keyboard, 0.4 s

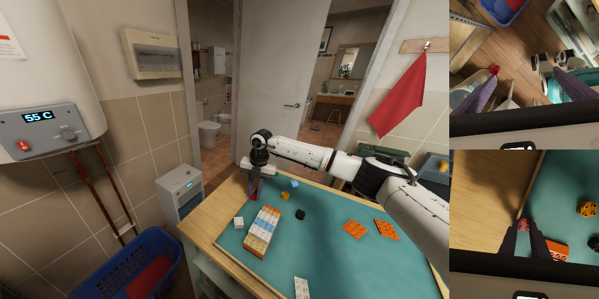R 125 472 466, 0 100 0, 92 0 -39, 24. L -330 176 -37, 0 100 0, 94 0 34, 128. Base. Head -20 29. Camera 500, 0 48 88, 100 0 0

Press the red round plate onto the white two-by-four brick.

R> a4 r37 s22 e1 x13
